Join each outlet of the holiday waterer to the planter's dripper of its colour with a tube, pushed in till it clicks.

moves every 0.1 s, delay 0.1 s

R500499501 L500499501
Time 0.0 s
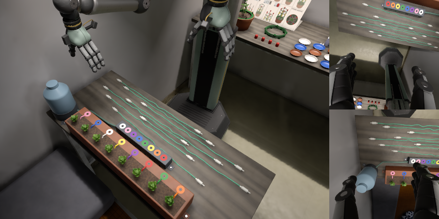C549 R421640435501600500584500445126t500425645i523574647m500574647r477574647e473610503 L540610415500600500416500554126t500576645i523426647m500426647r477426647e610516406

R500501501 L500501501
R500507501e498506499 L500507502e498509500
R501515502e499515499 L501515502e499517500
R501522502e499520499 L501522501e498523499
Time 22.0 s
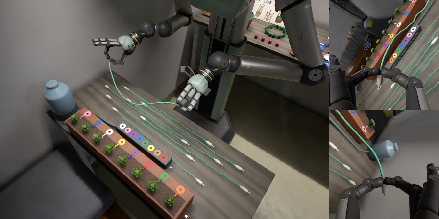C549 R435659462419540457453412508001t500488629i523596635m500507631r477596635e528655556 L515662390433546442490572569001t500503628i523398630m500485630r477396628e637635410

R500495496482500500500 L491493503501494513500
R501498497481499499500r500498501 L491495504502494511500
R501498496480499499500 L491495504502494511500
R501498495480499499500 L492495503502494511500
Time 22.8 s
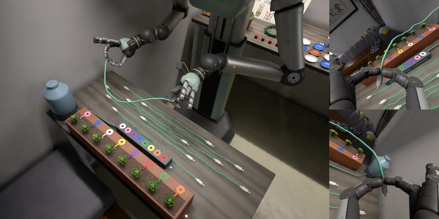C549 R435657457421513441449432553001t500488629i523595636m500507631r477594636e523652569 L506657392431526432454557568001t500503628i523398630m500485630r477396628e627647422

R497500488484497493500 L483497494505497513500
R495501483486496490500 L477499489507499515500
R495502480488495488500 L473500485508501517500e487498488
R494503479489495487500 L472501484509502517500
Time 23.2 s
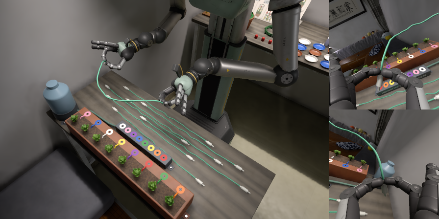C549 R433658449426511434438453563001t500488629i523595636m500507631r477594636e518653566 L497657387428517432442539572000t500503628i523398630m500485630r477396628e621648421

R494503479489495487500 L471501483509503517500
R494503479488494487500 L470501484509503517500
R495504480490494488500 L467502488508502514500
R495505481492495489500 L463504491507501511500
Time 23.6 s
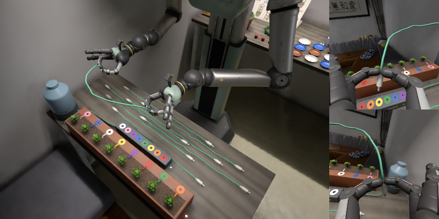C549 R431659441432512427427474564001t500488629i523595636m500507631r477594636e514655563 L485657381424508436438517577000t500503628i523398630m500485630r477396628e616648419

R496505481494495491500 L456508496506501508500e458505505
R497506482496495492500 L450511501504501505500e451503507
R498507483497495492500 L446511504503500503500e445502512
R499508484497495492500 L447512505503500502500e445499515
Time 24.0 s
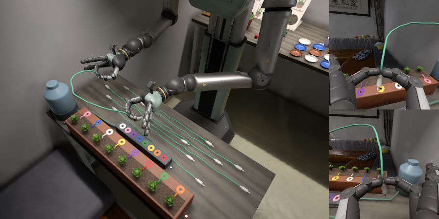C549 R429662432440515422420490560001t500488629i523595636m500507631r477594636e508656558 L465661379422504437438504578000t500503628i523398630m500485630r477396628e598650421

R499512485497496494500 L450516505503500501500e445496517
R500517486498497495500 L455521506502500501500e448493519
R501522490 L468525506
R501524494500499499500 L480526504
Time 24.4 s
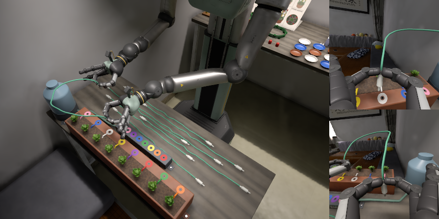C549 R429669426445518418417499556001t500488629i523595636m500507631r477594636e504657553 L443670381422504437437500578000t500503628i523398630m500485630r477396628e575649429

R502519497 L492520502
R502511499 L498511501
L502504500
hold
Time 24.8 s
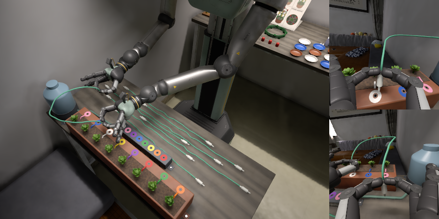C549 R429676424446518418417500555001t500488629i523595636m500507631r477594636e504658551 L439677382422505437437500578000t500503628i523398630m500485630r477396628e565647434

hold
hold
hold
hold
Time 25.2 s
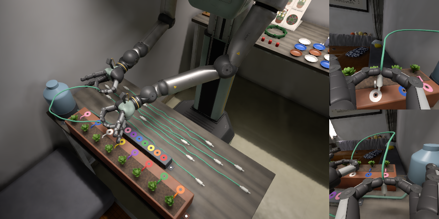C549 R429676424446518418417500555001t500488629i523595636m500507631r477594636e504658551 L439677382422505437437500578000t500503628i523398630m500485630r477396628e566647434

hold
hold
hold
hold
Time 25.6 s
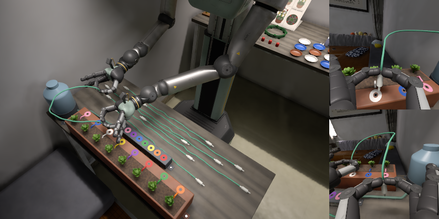C549 R429676424446518418417500555001t500488629i523595636m500507631r477594636e504658551 L439677382422505437437500578000t500503628i523398630m500485630r477396628e566647434

hold
hold
L503504498
L504509496
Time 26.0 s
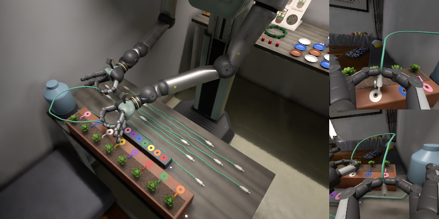C549 R429676425446518418417500555001t500488629i523595636m500507631r477594636e504658551 L440678381422505437437500578000t500503628i523398630m500485630r477396628e565647434

L504510497
L502508498500500499500
L501507498
L500505498
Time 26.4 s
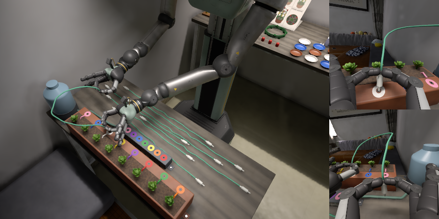C549 R429676424446518418417500555001t500488629i523595636m500507631r477594636e504658551 L440682380422506437437501578000t500503628i523398630m500485630r477396628e564646435

L500504499
L500503499
L503502501
L507502503
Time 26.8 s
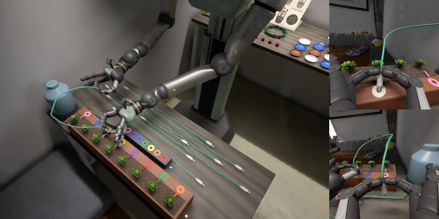C549 R429676425446518418417500555001t500488629i523595636m500507631r477594636e504658551 L440684380422505437437501578001t500503629i523398630m500485630r477396628e562646436

L510502504
L510501505
L508502503
L505502501
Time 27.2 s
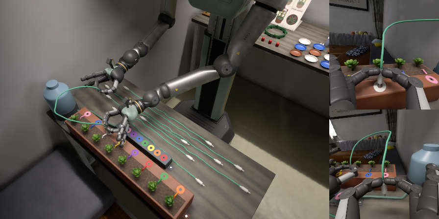C549 R429676425446518418417500555001t500488629i523595636m500507631r477594636e504658551 L443684381422505437437501578001t500504629i523398630m500485631r477396628e566647436

hold
hold
hold
hold
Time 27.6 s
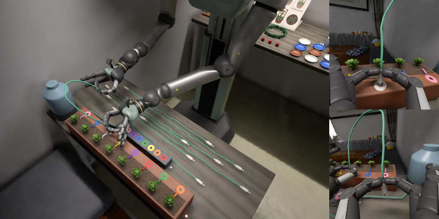C549 R429676425446518418417500555001t500488629i523595636m500507631r477594636e504658551 L443684381422505437437501578001t500504629i523398630m500485631r477396628e566648436

hold
L505506501502500498500
L506510503504500495500e506501495
L507513502505499493500
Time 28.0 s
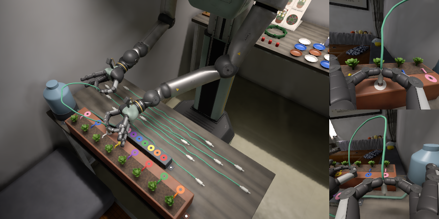C549 R429676425446518418417500555001t500488629i523595636m500507631r477594636e504658551 L443684382422509438437500578001t500504629i523398630m500485630r477396628e568648435

L506515501505499493500
L506519500504500494500
L507522500503500495500
R500500498 L508522499
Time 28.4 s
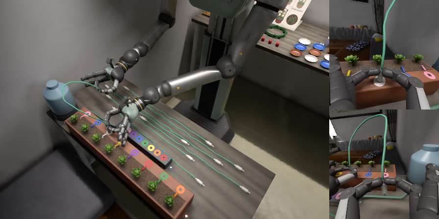C549 R429676425446518418417500555001t500488629i523595636m500507631r477594636e504657551 L443686382423515438437500578001t500504629i523398630m500485630r477396628e568648434

hold
Lr500498498
L507518500
L505511499
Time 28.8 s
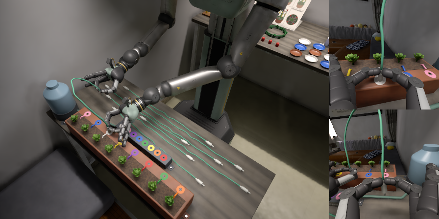C549 R429676425446518418417500555001t500488629i523595636m500507631r477594636e504658551 L443686382423516438437500578001t500504629i523398630m500485630r477395627e568648434

L504505499
L504504499
Lr500502501
hold
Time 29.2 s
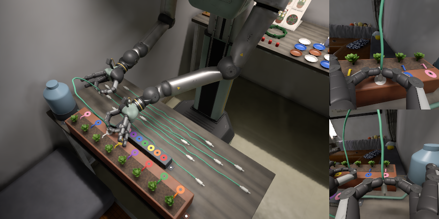C549 R429676424446518418416500555001t500488629i523595636m500507631r477594636e504658551 L443686382424518438437501578001t500504629i523398630m500485630r477395627e569648433

Lr500501501
Lr500497497
Lr500496496
Lr500498498
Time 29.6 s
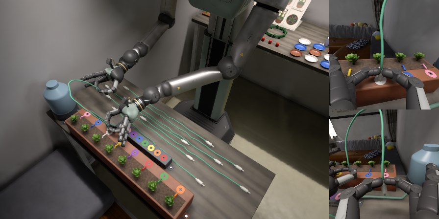C549 R429676424446518418417500555001t500488629i523595636m500507631r477594636e504658551 L443686382424518438437501578001t500504629i523398630m500485630r477398630e569648433

Lr500498498
Lt500509500i500499499m500505500r500498498
L503503500t500515499m500501500
L502502501t500519499m500499500
L501500503t500518500m500496500
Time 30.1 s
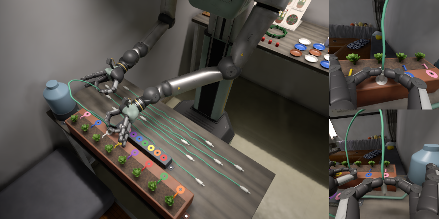C549 R429676424446518418416500555001t500488629i523595636m500507631r477594636e504658551 L444686382424518438437501578010t500514628i523399630m500486630r477398630e570648433

L501499502t500506501r500498498
L502498502t500499501m500497501
L504497503
L508495506m500499500
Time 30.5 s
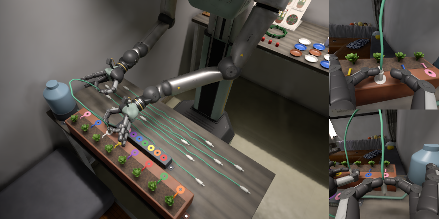C549 R429676424446518418417500555001t500488629i523595636m500507631r477594636e504658551 L444686383424518438437501578020t500520629i523399630m500483631r477399630e570649433

L511492509t500498500m500501500
R502499499 L513486511499500499500e516504494
R502499498500500499500 L515483511499500497500
R502498495501501498500 L519488509498501492500
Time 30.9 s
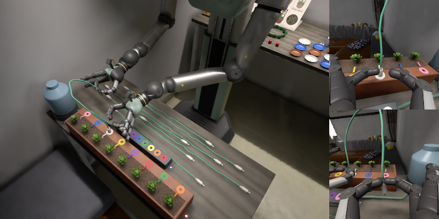C549 R429676424446519418416500555001t500488629i523595636m500507631r477594636e504658551 L449681387424520438437503578017t500518629i523399630m500484631r477399630e578651432

R502497492502501498500 L522493509497501486500
R503497489502501498500 L525495508496501482500
R505498488502501497500 L525496508495501481500
R507498486502502497500 L525497509495502481500
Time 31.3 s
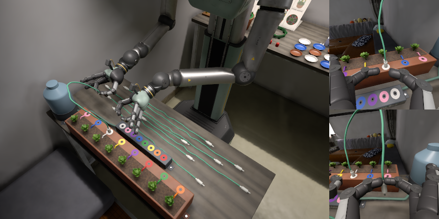C549 R430676420445523419417502556001t500488629i523595636m500507631r477594636e504658546 L459679391430534438442522578017t500518629i523399630m500484631r477399630e586652428

R509498484503503498500 L525498509496501481500e507497490
R511499483502504499500 L525498508496501481500e503495489
R514500483501504500500 L525498506496501482500
R516502484501503501500 L528499503497503482500
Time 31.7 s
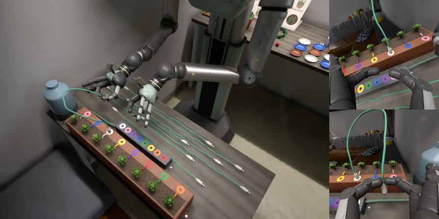C549 R434675412442526423420502561001t500488629i523595636m500507631r477594636e509659538 L470679394440549437452542577017t500518629i523399630m500484631r477399630e589650424

R518503486500503503500e510501485 L531501500499505481500
R519504488498503504500 L534502496501506481500
R521505488497502505500 L535503495503507482500
R520507490496500505500 L535504494503507483500
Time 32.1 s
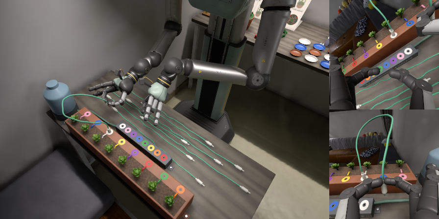C549 R442677406438521425423499563001t500488629i523595636m500507631r477594636e514659532 L484680393450565443473551582017t500518629i523399630m500484631r477399630e597648418

R519507490496499504500 L535504494503507482500
R517508491495498504500 L535504493503507482500
R516508491495497504500 L534504494503507482500
R514508491495497503500 L536506494503507483500
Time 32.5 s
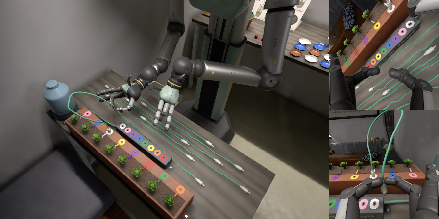C549 R449681402439513422421498562001t500488629i523595636m500507631r477594636e517659530 L498682391462578450493552585017t500518629i523399630m500484631r477399630e605649419

R511507491495497503500 L538507494503508484500
R509508493496497502500 L543511494504511485500
R507509494497497501500 L548514493504513487500
R506508496498498501500 L552517493504514488500
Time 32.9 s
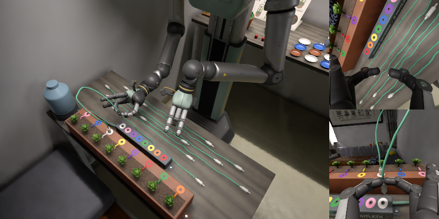C549 R454685398442506419419499558001t500488629i523595636m500507631r477594636e516659527 L518688388475589461521544587017t500518629i523399630m500484631r477399630e616655437

R504506497498498501500 L552517492503514489500
R502506498 L553518491504514488500
R500506500 L551519491504515488500
R500504501 L538520494506515490500
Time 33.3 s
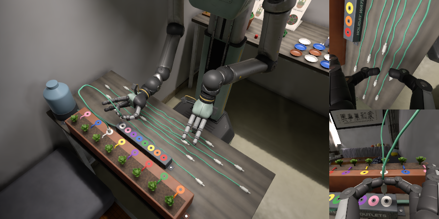C549 R455688397443504418418500557001t500488629i523595636m500507631r477594636e516659526 L541696385483595472546532582017t500518629i523399630m500484631r477399630e615658461

R500503501 L524520496507514492500
L512517498507511494500
R500501501 L504512499506508496500
L501506500
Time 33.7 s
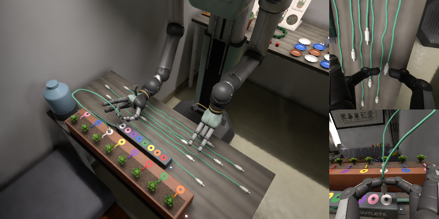C549 R455689397443504418418500557001t500488629i523595636m500507631r477594636e516659526 L547703384488598486562519576017t500518629i523399630m500484631r477399630e605659467

L500501501500501499500
L500499501
L500499501500500500500
hold
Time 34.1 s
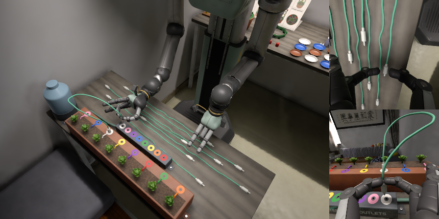C549 R455689397443504418418500557001t500488629i523595636m500507631r477594636e516659526 L547704384488598486563518575017t500518629i523399630m500484631r477399630e605659466

hold
hold
hold
L500499501
